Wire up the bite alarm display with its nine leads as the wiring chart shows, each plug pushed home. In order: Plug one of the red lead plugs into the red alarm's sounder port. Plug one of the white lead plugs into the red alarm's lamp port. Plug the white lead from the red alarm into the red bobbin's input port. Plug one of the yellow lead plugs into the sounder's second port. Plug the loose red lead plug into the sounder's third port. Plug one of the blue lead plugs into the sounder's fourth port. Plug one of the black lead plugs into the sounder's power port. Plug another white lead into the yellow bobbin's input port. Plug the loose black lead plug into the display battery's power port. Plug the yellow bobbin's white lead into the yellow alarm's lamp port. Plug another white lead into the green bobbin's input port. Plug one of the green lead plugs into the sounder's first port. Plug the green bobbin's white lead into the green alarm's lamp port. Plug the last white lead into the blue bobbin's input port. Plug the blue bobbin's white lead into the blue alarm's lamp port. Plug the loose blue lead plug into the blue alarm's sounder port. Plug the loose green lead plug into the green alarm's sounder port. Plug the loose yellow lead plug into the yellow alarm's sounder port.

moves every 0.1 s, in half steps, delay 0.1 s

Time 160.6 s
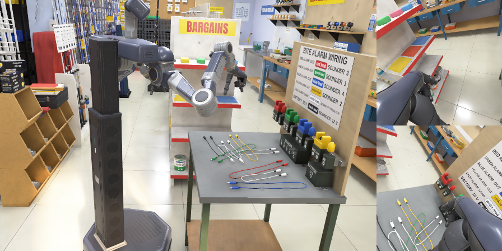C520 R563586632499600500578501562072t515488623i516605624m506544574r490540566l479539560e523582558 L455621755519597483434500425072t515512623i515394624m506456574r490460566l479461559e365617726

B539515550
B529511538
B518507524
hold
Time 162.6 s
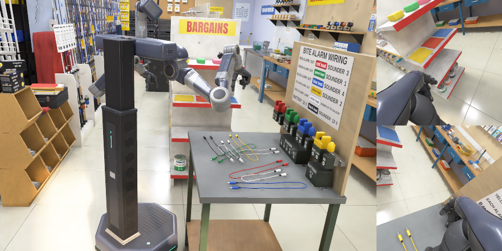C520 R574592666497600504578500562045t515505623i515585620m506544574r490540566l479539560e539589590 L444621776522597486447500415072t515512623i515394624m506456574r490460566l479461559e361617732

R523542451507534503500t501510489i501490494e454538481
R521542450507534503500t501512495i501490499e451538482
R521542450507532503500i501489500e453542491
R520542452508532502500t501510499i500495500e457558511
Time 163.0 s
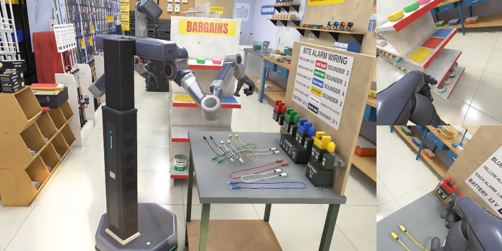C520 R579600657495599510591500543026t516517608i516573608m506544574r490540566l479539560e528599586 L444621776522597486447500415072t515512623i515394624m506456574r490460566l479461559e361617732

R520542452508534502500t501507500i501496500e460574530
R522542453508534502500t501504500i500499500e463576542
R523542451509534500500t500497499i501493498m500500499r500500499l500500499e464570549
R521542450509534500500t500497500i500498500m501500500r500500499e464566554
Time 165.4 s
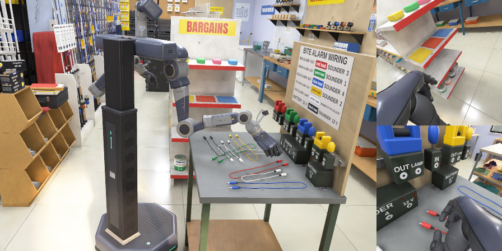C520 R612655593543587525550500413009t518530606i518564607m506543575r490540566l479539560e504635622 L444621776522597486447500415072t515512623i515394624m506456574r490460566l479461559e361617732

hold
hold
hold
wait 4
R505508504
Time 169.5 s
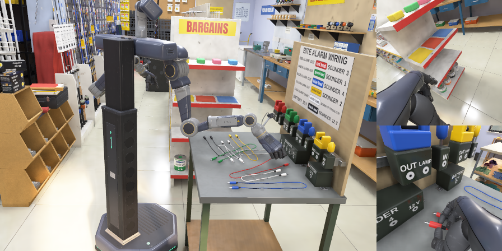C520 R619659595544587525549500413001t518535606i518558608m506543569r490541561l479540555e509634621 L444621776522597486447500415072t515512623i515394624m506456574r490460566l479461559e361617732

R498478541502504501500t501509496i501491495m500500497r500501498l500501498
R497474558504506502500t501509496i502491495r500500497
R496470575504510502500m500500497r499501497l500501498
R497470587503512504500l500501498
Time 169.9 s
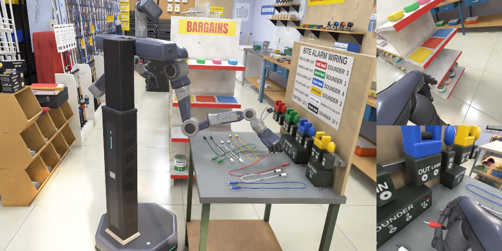C520 R619654605544586524546502411000t518536606i519557608m506544566r490541558l478541553e509634623 L444621776522597486447500415072t515512623i515394624m506456574r490460566l479461559e361617732

R494474592505512503500t502511494i502490494e519496511
R494476594507512503500t502513493i502488493m500501499r500501499
R494478592507514503500t502515491i502486491r500501499
R494478594505514503500t502517490i502484490
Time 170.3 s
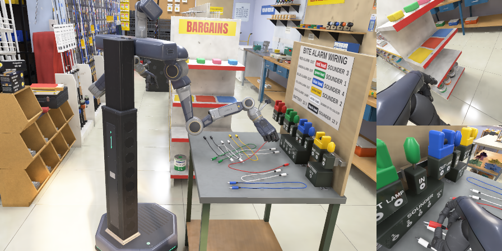C520 R618648626544586524536507407000t518536606i519557608m506545564r490543557l478542551e513634626 L444621776522597486447500415072t515512623i515394624m506456574r490460566l479461559e361617732

R494478594505514503500t503518489i504483489m500500499
R494480594507514503500t502514492i503486492r500500499l500500499
R494480594508514502500t501510495i501490494m500501498r500501499
R494478594508514502500t501509496i502492495m500501499
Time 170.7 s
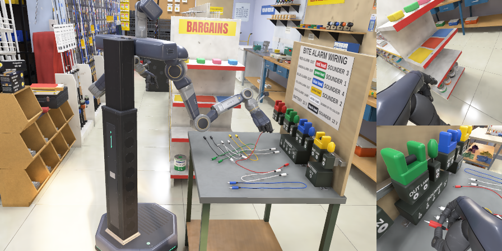C520 R617644647546586522525511404000t518536606i518556608m506545563r490543556l478542551e521631632 L444621776522597486447500415072t515512623i515394624m506456574r490460566l479461559e361617732

R494478594505514503500e547474537
R494478592505514503500e545470541
R496480589508512502500e542468548
R500482584508512502500
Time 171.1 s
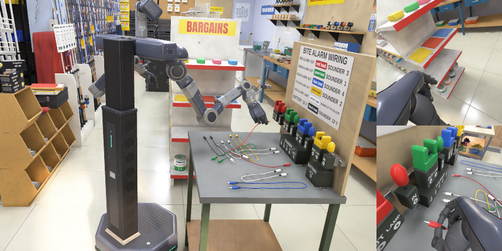C520 R616639669547586521514516402000t518536606i519557608m506546562r490544555l478542550e531626641 L444621776522597486447500415072t515512623i515394624m506456574r490460566l479461559e361617732

R507484570506512501500
R516486551504508500500
R517492530504506502500
R516496512
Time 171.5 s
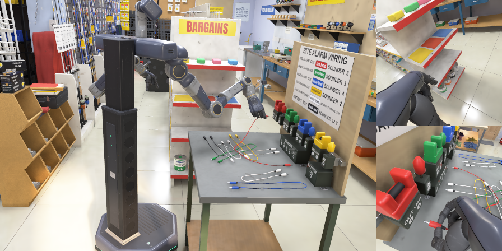C520 R619636683549585521506520402000t518536606i519557608m506546562r490544555l478542550e538619651 L443621776522597486447500415072t515512623i515394624m506456574r490460566l479461559e361617732

R510498502
R503498499501500498500
hold
hold
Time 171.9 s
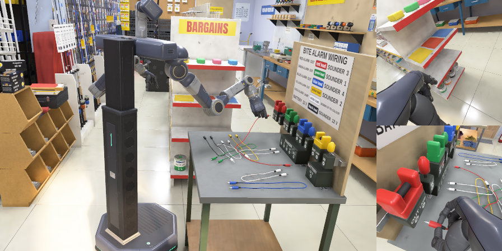C520 R621636684549585521505521402000t518536606i519557608m506546562r490544555l478542550e539616653 L443621776522597486447500415072t515512623i515394624m506456574r490460566l479461559e361617732

R501498498501500503500
R504498500499502506500
R507498499498504510500
R509498500499506511500
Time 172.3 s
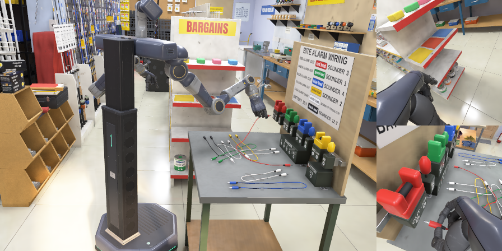C520 R621636684546586520504520402000t518536606i519557608m506546562r490544555l478542550e540615654 L443621776522597486447500415072t515512623i515394624m506456574r490460566l479461559e361617732

R508498502500506509500
R506498501501504507500
R507498499
R508498497
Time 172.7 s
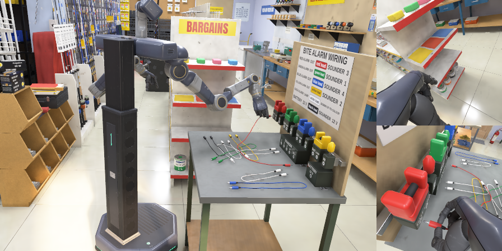C520 R623636684541589518499521402000t518536606i519557608m506546562r490544555l478542550e544610657 L444621776522597486447500415072t515512623i515394624m506456574r490460566l479461559e361617732

R510498498
R512498499
R515498500500502500500
R518498500t503510494i501490494m500499501r500499500
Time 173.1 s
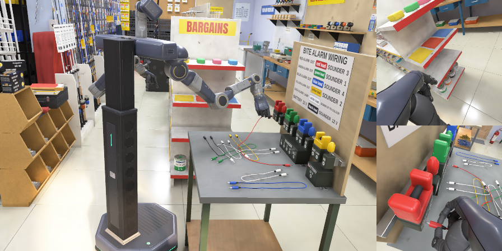C520 R626636684541589518498521402000t517536606i519557608m506546562r490544555l478542550e545608658 L443621776522597486447500415072t515512623i515394624m506456574r490460566l479461559e361617732

R518496500500502500500t503512493i501488493
R515498500t504514492i503487492
R513498500t504516491i502485490
R511498501t505517490i499482487
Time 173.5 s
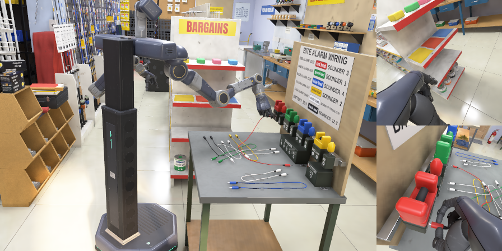C520 R628636684541590517497520402000t516536606i520557609m506545563r490543555l478542550e547605659 L443621776522597486447500415072t515512623i515394624m506456574r490460566l479461559e361617732

R508500497t505519488
R511498496
Ri504482487
R512498497t505519489
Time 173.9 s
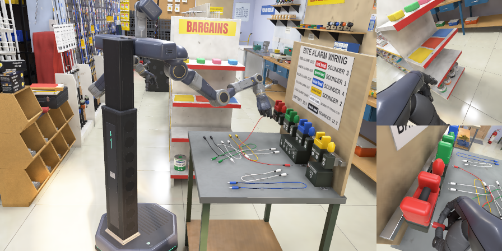C520 R629636685541590517497520402000t517536606i519557609m506545563r490543555l478542550e547604660 L443621776522596486447500415072t515512623i515394624m506456574r490460566l479461559e361617732

hold
R512498497
R515498496
R515498496
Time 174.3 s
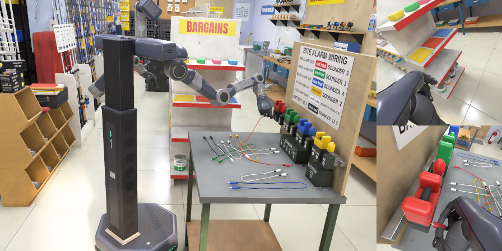C520 R629636685540590517497520402000t516537606i518557608m506545563r490543555l478542550e547604660 L443621776522596486447500415072t515512623i515394624m506456574r490460566l479461559e361617732

R515498496
hold
hold
hold
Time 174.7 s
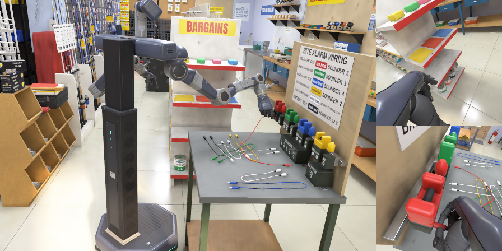C520 R630636685541590517497520402000t516537606i518557608m506545563r490543555l478542550e548603660 L443621776522597486447500415072t515512623i515394624m506456574r490460566l479461559e361617732

R500498496
R491498496
R491498496
hold
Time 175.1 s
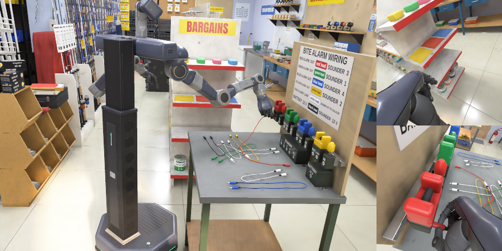C520 R630636685541589518497521402000t518536606i518557608m506545563r490543555l478542550e547604660 L444621776522597486447500415072t515512623i515394624m506456574r490460566l479461559e361617732

hold
hold
R497498496t503515492i503486491
R499498497t501505497i501495497
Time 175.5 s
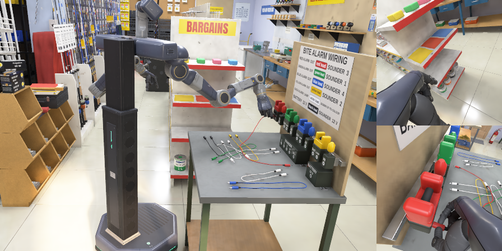C520 R630636685541589518498521402000t518536606i518557608m506545563r490543555l478542550e547604660 L444621776522597486447500415072t515512623i515394624m506456574r490460566l479461559e361617732

Rt500499500i500501500
Rt500498500i500502500
Rt500496501i499504500
Rt500495501i499504500
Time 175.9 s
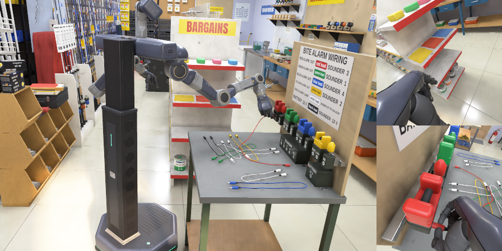C520 R630636685541590517497520402002t517534606i518558608m506545563r490543555l478542550e547604660 L443621776522597486447500415072t515512623i515394624m506456574r490460566l479461559e361617732

R496496498t500495500i499505500m500499505r500498504l501498503
R494490499t500498499m500499506r500499503l500499503
R484480497i500502499m500500506r500498507l501498506
R475474493m500500506r500499504l500499503
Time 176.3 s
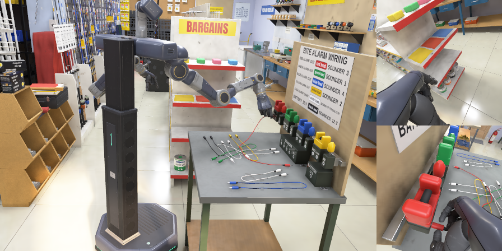C520 R629634685541590518497520402009t517530606i518564608m506544568r490541559l478541553e547604660 L444621776522597486447500415072t515512623i515394624m506456574r490460566l479461559e361617732

R468470478498498499500m500500505l501498503
R465470462496496498500m500500502r500500502l501499503
R469480439493494497500m500500502r500501503e487534452
R473488421491490496500m500500502r500500502
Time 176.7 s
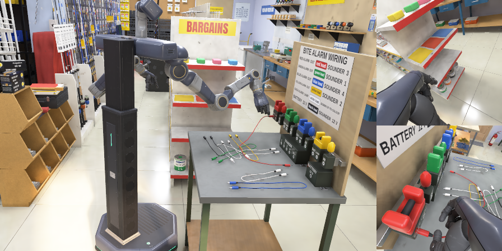C520 R622628679542589517500519402009t518530606i518564608m506544572r490540563l479538558e545609655 L443621776522597486447500415072t515512623i515394624m506456574r490460566l479461559e361617732

R478496406491488496500r500500502l500500501
R484502398491488496500
R486508397489488495500
R485512400490486493500l500501501
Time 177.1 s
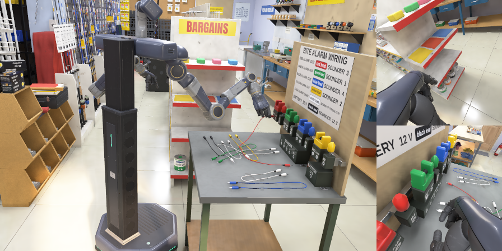C520 R618628657544589514509512401009t518530606i518564608m506543574r490540565l479538559e539619641 L443621776522597486447500415072t515512623i515394624m506456574r490460566l479461559e361617732

R487526410492488494500e448538447
R490544422492490494500
R491564439492492494500
R491578449494492495500
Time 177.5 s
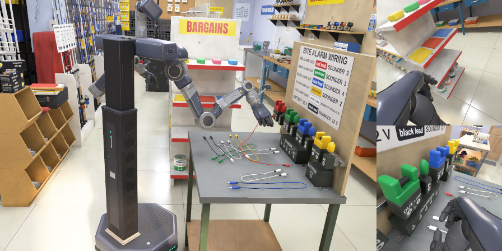C520 R616636639546588513519504402009t518530606i518564608m506543574r490541566l479539560e527627630 L443621776522597486447500415072t515512623i515394624m506456574r490460566l479461559e361617732

R493580459495494496500
R493570468497496496500
R495550478
R496532485499498497500
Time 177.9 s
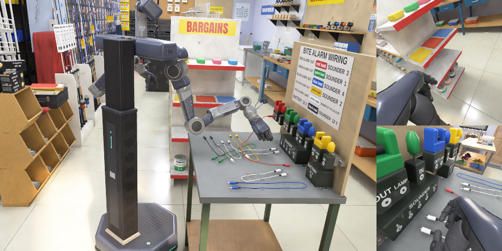C520 R614652631548587512523501403009t518530606i518564608m506543574r490541566l479539560e514634628 L443621776522597486447500415072t515512623i515394624m506456574r490460566l479461559e361617732

R498516490
hold
hold
hold
R507508503
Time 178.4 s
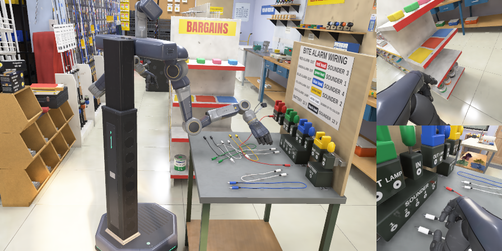C520 R614655629549587512524500403009t518530606i518564608m506543574r490541566l479539560e510635629 L443621776522597486447500415072t515512623i515394624m506456574r490460566l479461559e361617732

R517520506
R525532507
R528538506e523490493
R520534505
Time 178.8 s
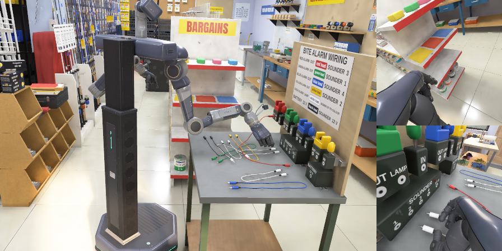C520 R618660630548587512524500403009t518530606i518564608m506543574r490541566l479539560e513634629 L443621776522597486447500415072t515512623i515394624m506456574r490460566l479461559e361617732

R508528502
R502518501
R500512500
hold
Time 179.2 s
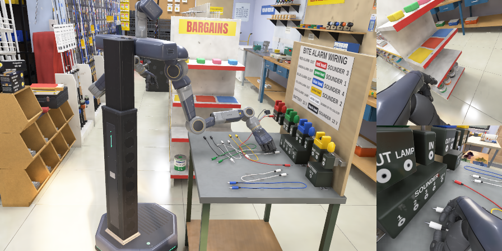C520 R621666631549587512524500403009t518530606i518564607m506543574r490541566l479539560e515633628 L444621776522597486447500415072t515512623i515394624m506456574r490460566l479461559e361617732

hold
Rt500504500i500496500
hold
Rt500504500i500495500
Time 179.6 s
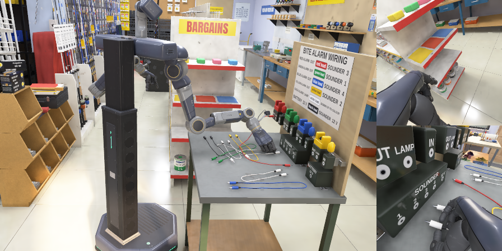C520 R621667631549587512524500403008t518531606i518563608m506543574r490541566l479539560e515633628 L443621776522597486447500415072t515512623i515394624m506456574r490460566l479461559e361617732

Ri501495500
Rt500502500i501495500
Rt500500501i500500501
Rt500499499i500499499m500500499l500500499
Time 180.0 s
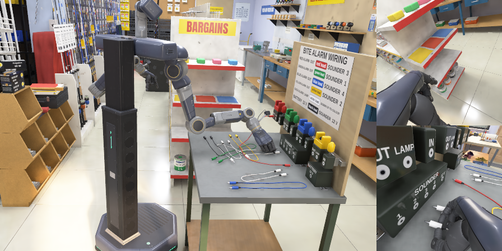C520 R621667631549587512524500403002t518534606i519558608m506543574r490541566l479539560e515633628 L443621776522597486447500415072t515512623i515394624m506456574r490460566l479461559e361617732

Rt500501498i500498498m500500497r500500497l500500497
Rl501500497
Rt500502499m500500497r500500497
Rt500501500i500498500m500500497r500500497l501501498
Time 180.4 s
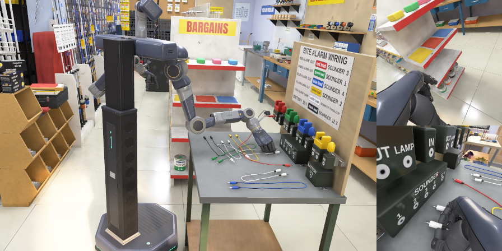C520 R621667631549587512524500403001t518534605i519558607m506544572r490541563l479539557e515633628 L444621776522597486447500415072t515512623i515394624m506456574r490460566l479461559e361617732

R499492497m500500497
R499486497r500501498l500501498
R498478499t500502499l500500499
R498472499
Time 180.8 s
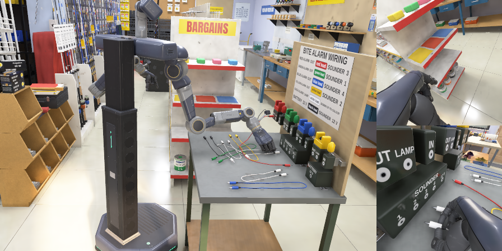C520 R621666631548587512524500403001t518534606i518557608m506544569r490541561l479540555e515633628 L444621776522597486447500415072t515512623i515394624m506456574r490460566l479461559e361617732

R498468499
R498468499
R500480500
hold
